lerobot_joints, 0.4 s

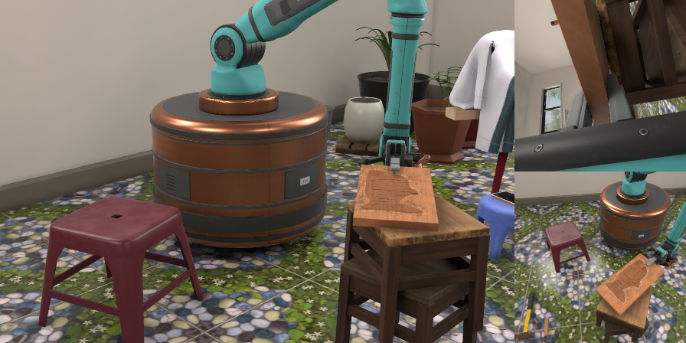R joints -56 56 126 -113 89 92, 585 410 377, 98 -19 -2, -2 0 -100, 18. Camera 2113 74 872, -95 -1 -30, 0 100 -1
{"j1.pos": -56.0, "j2.pos": 55.8, "j3.pos": 126.0, "j4.pos": -112.9, "j5.pos": 89.5, "j6.pos": 91.8, "grip.pos": 16}

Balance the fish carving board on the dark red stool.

{"j1.pos": -56.0, "j2.pos": 53.3, "j3.pos": 127.1, "j4.pos": -113.0, "j5.pos": 91.0, "j6.pos": 90.6, "grip.pos": 0}
